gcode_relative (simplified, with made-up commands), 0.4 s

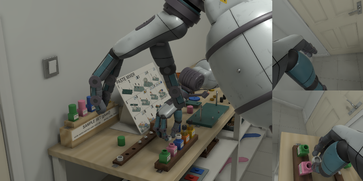R 604 -293 114, 3 0 -100, 88 47 3, 17, tips 21 38 153, 34 75 155, 9 76 154. L 698 398 518, 0 0 -100, -100 0 0, 119, tips 21 14 152, 30 -130 154, 6 -130 154. Base. Camera 681 991 733, 4 -95 -31, -100 -3 -3

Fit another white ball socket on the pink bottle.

T1 G91 G1 X-9.0 Y1.8 Z-4.0 A-0.1 B-0.3 C1.9 S2.0
